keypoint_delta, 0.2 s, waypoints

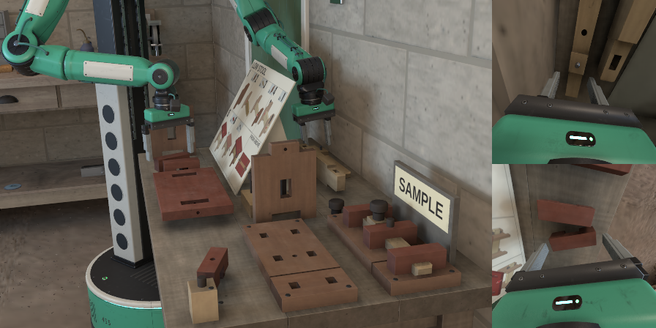R -217 435 1511, 1 100 0, -85 1 -53, 110. L 187 455 1623, 11 99 3, -97 12 -22, 56. Base. Camera 495, -1 30 95, 100 4 0

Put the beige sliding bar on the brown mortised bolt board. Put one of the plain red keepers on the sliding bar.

R501516500500501500500501500 L500515500500500499500499499 B500500500
